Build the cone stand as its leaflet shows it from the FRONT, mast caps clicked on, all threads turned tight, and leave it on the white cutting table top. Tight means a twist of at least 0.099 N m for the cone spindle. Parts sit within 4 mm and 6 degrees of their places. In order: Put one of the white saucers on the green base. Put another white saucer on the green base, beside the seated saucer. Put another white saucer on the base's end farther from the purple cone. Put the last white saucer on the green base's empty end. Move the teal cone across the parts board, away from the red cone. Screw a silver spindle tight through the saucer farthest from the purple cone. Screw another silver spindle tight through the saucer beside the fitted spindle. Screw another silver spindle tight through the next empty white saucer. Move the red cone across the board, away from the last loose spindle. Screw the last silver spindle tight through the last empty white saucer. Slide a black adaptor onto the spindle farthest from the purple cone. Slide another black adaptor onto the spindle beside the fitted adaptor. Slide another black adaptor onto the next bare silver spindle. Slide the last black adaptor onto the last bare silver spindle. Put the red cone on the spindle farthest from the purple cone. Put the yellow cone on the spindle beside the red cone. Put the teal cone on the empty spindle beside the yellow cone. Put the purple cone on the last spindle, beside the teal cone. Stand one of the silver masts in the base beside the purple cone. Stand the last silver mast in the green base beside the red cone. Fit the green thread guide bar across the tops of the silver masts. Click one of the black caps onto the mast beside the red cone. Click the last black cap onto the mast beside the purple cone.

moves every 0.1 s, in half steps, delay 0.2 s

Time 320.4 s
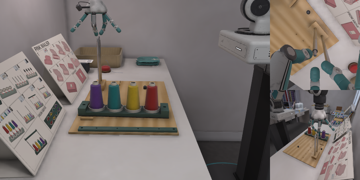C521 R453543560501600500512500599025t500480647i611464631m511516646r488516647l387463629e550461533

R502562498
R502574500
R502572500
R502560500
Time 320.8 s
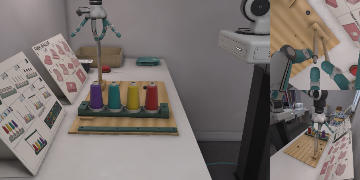C521 R453555560501600500512500599025t500480647i611464630m511516646r488516647l387463629e547465534

R504544501
R504530501
R502512500
hold
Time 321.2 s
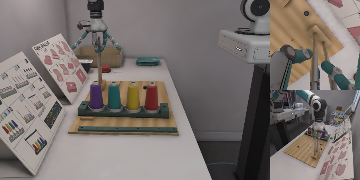C521 R453565560501600500512500599025t500480647i611464630m511516646r488516647l387463629e545468534

hold
hold
Rt500504500m499497501r503496500
Rt500506500m498496501r503495500
Rt500506500m497496500r504495500
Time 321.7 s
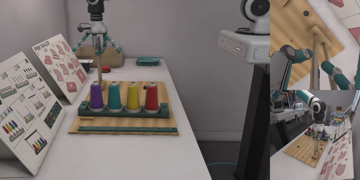C521 R453566560501600500512500599023t500481647i611464630m511516647r489516647l387463629e545469534

Rt500506499m496495499r504495499
Rt500506499m496495499r504495499
Rt500505500i501500499m497495500r504495500
Rt500503498m498497498r502497498
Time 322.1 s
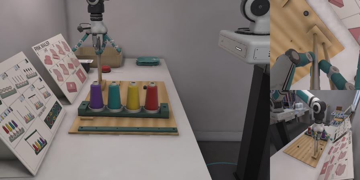C521 R453566560501600500512500599010t500488647i611464630m508511647r493511647l387463629e545469534

Rt500511492i499500501m494492493r507491492l503501503
Rt500519486i497501503m490486488r510486487l506502505
Rt500520486i494502505m489485488r511484487l507502506
R502482500i493502506m489486489l506502505
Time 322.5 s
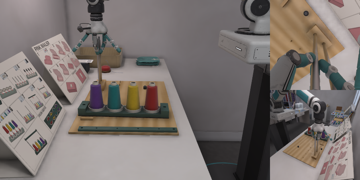C521 R453566560501600500512500599007t500489646i610464632m507509646r494509646l390464631e545469534

R502454500502500502500i494502505l506502505
R503438492i495502504l506502505
R503438480l506502504
R499450459
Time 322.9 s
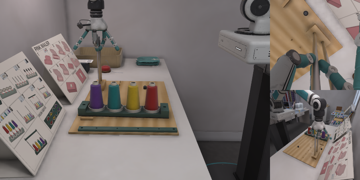C521 R453558560499600500512500599006t500489646i602467638m507509646r494509646l397466638e547465534

R493462434
R492476412l504501503
R494486402i499500500l505502503
R492492399l504501502
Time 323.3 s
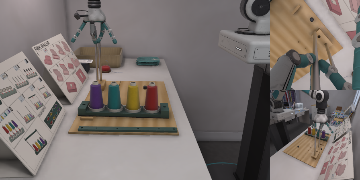C521 R451550546500600501512500599006t500489646i600468640m507509646r494509646l402468641e548461527

R492496399l500500499
R492496399i496501502l501500500
R492496399498502500500i494502503r510485489l503501502
R492496399i494502503l505502502
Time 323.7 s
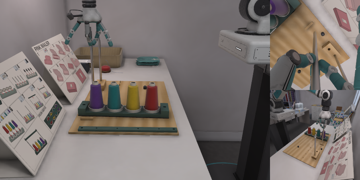C521 R449549524500600501512499599006t500489646i598468640m507509646r494509646l405469642e548460518

R492496399i495502503
R492502403i495502502
R492512412
R495524430
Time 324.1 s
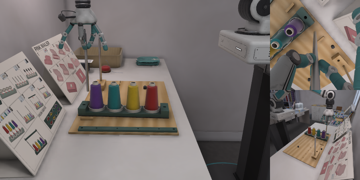C521 R447550502500600500513500599006t500490645i591470644m507509646r494509646l410471645e546462509

R498530453
R500526476
R502510490
hold
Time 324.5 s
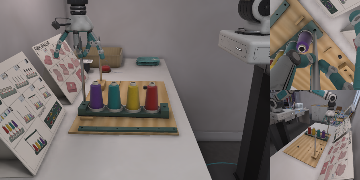C521 R446556490500600500513500599006t500490645i589471645m507509646r494509646l410471644e544467503

hold
hold
hold
R501498504
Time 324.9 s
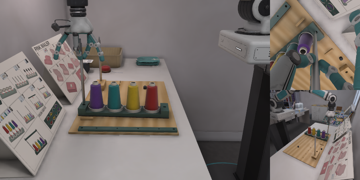C521 R446556490500600500513500599006t500490645i589471645m507509646r494509646l410471644e544467503

hold
R503498505
hold
hold
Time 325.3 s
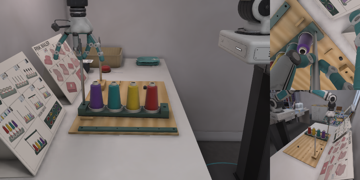C521 R446556491500600500513500599006t500490645i589471645m507509646r494509646l410471644e544467503

hold
R500500502502500500500
R499502504
R499502504
hold
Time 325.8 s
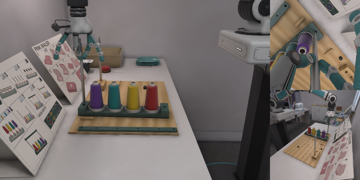C521 R445557491500600501513499599006t500490645i589471645m507509646r494509646l410471644e544468503

hold
hold
R504498501
hold
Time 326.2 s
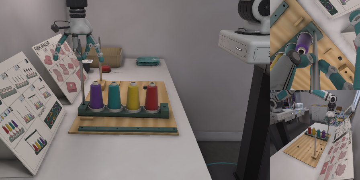C521 R445557491500600501513499599006t500490645i589471645m507509646r494509646l410471644e543468503

hold
R502496500
hold
hold
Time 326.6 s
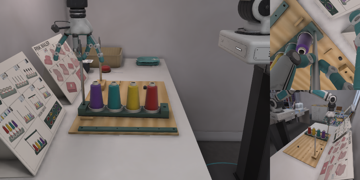C521 R445557491500600501513499599006t500490645i589471645m507509646r494509646l410471644e543468503

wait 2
R502498502
R502500502
R502502502
R502502502
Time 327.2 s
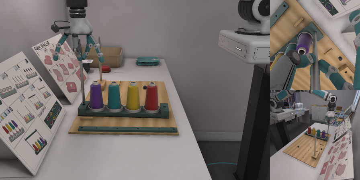C521 R445557491500600501513499599006t500490645i589471645m507509646r494509646l410471644e543468503

R504504503
R504506503
R502506502
R502504502
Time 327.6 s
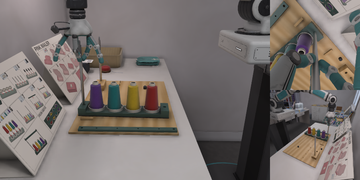C521 R445558491500600501513499599006t500490645i589471645m507509646r494509646l410471644e543468503

R502504502
hold
hold
hold
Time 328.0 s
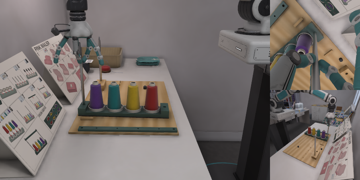C521 R445560491500600501513499599006t500490645i589471645m507509646r494509646l410471644e543469503

R504512503
R504524503
R504526501
R502516500
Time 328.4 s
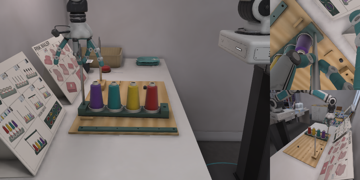C521 R445563491500600501513499599006t500490645i589471645m507509646r494509646l410471644e542470503

R502506502
hold
hold
Rt500518488m488486489l501500501
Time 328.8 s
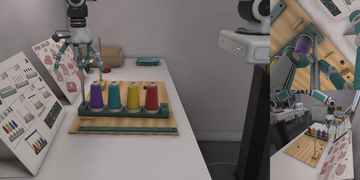C521 R445565491500600501513499599006t500490645i589471645m507509646r494509646l410471644e542471503

Rt500514492m491489492r508488492
Rt500505497m497496497r503496497l501500500
R502500500500502500500t500500499m501500500r500501500l500500499
Rt500500499m501501500l499500499
R504500503500502500500t500499500r500501500
Rm500501500r499500500
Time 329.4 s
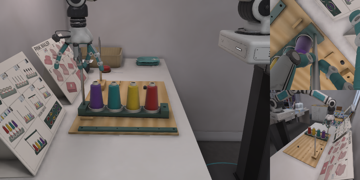C521 R445565491500600501514499599009t500488646i589471645m508510646r493510646l411471645e542471503

R502498502500502500500t500497500i503499499m501502500r498503500l497499499
R502494502t500493500i510497495m504505499r495506499l491497496
R502488502i513496493m503505500r496505500l488496493
R502462502498498500500t500496501i513496492m502503501l487496492
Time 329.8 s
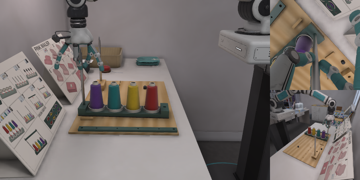C521 R445566491500600501515499599014t500486646i591471644m509512646r492512646l409470644e542471503

R504432503498496502500i512496491l488496491
R503404505i510496492l491497493
R505396509i508497494l493497494
R504412523l495498496
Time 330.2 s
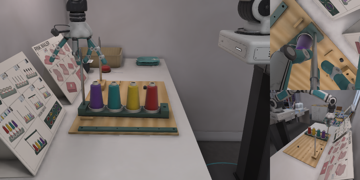C521 R445556491500600500514500599024t500480647i606466635m511516647r488516646l394466634e544466504

R507440546i502499498
R508464574i501500499
R512480597
R512490609
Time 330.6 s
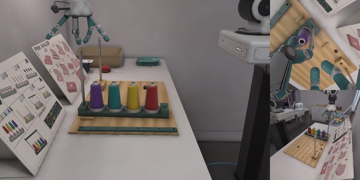C521 R446539498499600500513500599024t500480647i612463630m511516647r488516646l387463629e547461508

R514498612
R514500614
R514500614
R514500614
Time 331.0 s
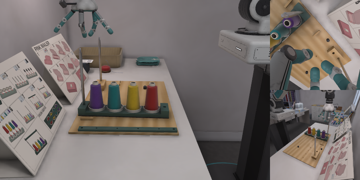C521 R448538521500600500513500599024t500480647i613463629m511516647r488516646l387463629e549457518

R512500611
R512500611
R512500611
R513502607
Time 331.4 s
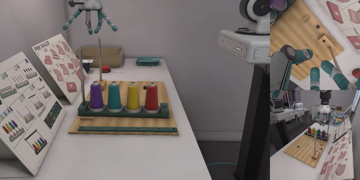C521 R451538545500600500513500599024t500480647i613463629m511516647r488516646l387463629e550459528

R512508597
R511518579
R509524556
R506516527
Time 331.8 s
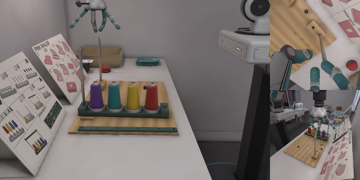C521 R453540567500600500514500599024t500480647i613463629m511516647r488516646l387463629e549463537

R503504509
hold
hold
hold
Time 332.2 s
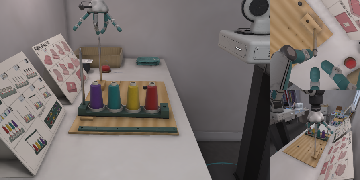C521 R453543573500600500514500599024t500480647i613463629m511516647r488516646l387463629e549465539

R502498498
R503498496
R503498494
hold
hold
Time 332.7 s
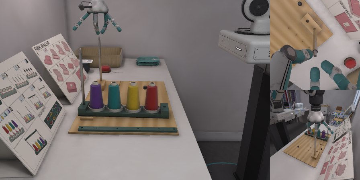C521 R453543572500600500513500599024t500480647i613463629m511516647r488516646l387463629e549465539

hold
R502516502
R501538504
R501562504
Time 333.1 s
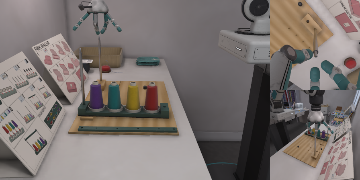C521 R453544572500600500514500599024t500480647i613463629m511516647r488516646l387463629e549465539

R502572502
R504572501
R504560499
R502542498
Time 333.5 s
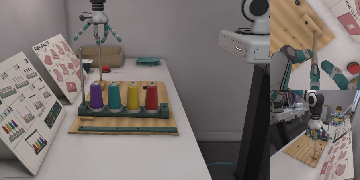C521 R453559573500600500514500599024t500480647i613463629m511516647r488516646l387463629e546470540

R502528498
R502512500
hold
R502498500
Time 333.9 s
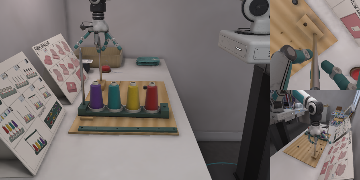C521 R453566573500600500514500599024t500480647i613463629m511516647r488516646l387463629e545472540

hold
Rt500502500m499498500r501499500
Rt500505500m497495500r503496500
Rt500505500
Rt500505500m496495500r503496500
Rt500505500m496495500r503496500
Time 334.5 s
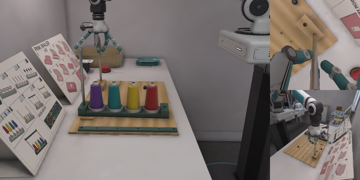C521 R453566573500600500514500599018t500483647i613463629m510513647r490514647l387463629e545472540

Rt500505500m496495499r503496500
Rt500501500m499498499r503495500
Rt500505497m497495497r502497498
Rt500513492i496501504m492489493r507491493l502501502
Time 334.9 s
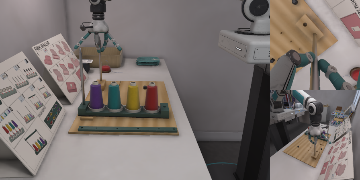C521 R453566573500600500514500599009t500488648i613463629m507510648r492511648l387463629e545472540

Rt500517489i494502505m490487490r508489491l506502505
R502492498i494502505l506502506
R502466498i494502505m491488491r508490492l506502505
R504440499t500515491i494502505l506502505
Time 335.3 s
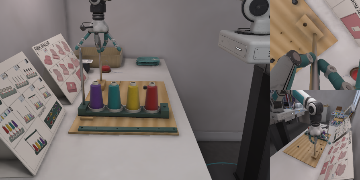C521 R453565573500600500514500599007t500489646i607465634m506508647r493509647l393465634e545472540

R515432492500500500500i494502505l506502505
R533442483t500517489i494502504m490487490r509488491l506502504
R556456467t500519488i495502504m489485489r510487490
R575468451t500521486i496501503m488484487r511485488l503501502
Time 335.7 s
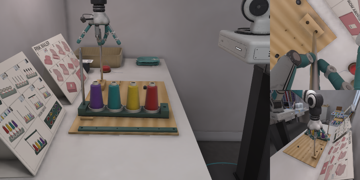C521 R458553570500600500513500599006t500489646i600468640m506508647r493509646l400467640e550463538

R587478441i497501502l505502503
R589484438i501500499
R588488433
R584490431i499500500l503501501
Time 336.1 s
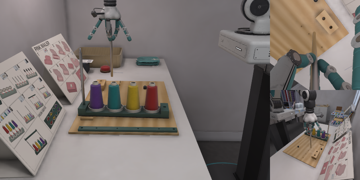C521 R474549559499600500513500599006t500489646i597469642m506508647r493509646l404469642e563445531

R583490428
R581490426498500498500i496501502m489483487l503501501
R577490424i496501502l504501502
R576490421i496501502
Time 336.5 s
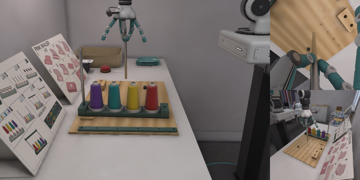C521 R491547543499600500513500599006t500489646i596469642m506508647r493509646l408470644e578433523

R572490419i496501502
R569490416
R565490413i497501501
R563490411
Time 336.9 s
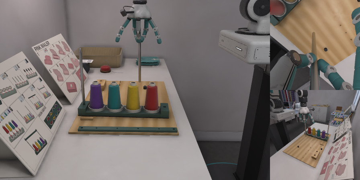C521 R507546525500600500513500599006t500489646i592470644m506508647r493509646l411471645e591426516

R562490409
R558490408
R551494411
R544500416
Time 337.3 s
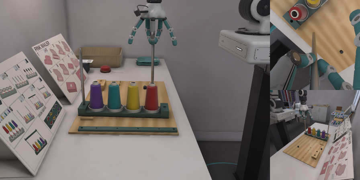C521 R520544505500600501513499599006t500489646i589471645m506508647r493509646l411471645e603423512

R534520429
R526542443
R519554461
R512550474498498500500
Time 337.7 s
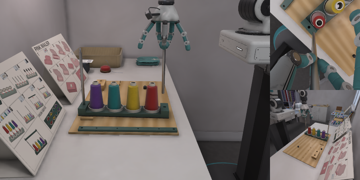C521 R528548489500600501513499599006t500489646i589471645m506508647r493509646l411471645e605423509

R508530487
hold
hold
R502498502
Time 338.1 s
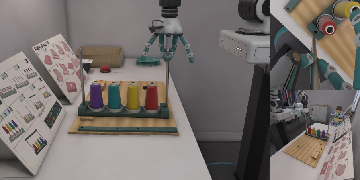C521 R529556485500600500513500599006t500489646i589471645m506508647r493509646l411471645e600424507

hold
hold
hold
R501498506m489484488r512486488
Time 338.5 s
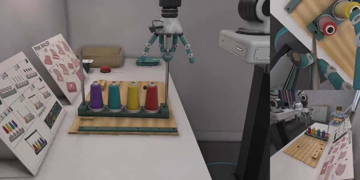C521 R529556485500600500513500599006t500489646i589471645m506508647r493509646l411471645e600424507

hold
hold
hold
R500500500502500502500
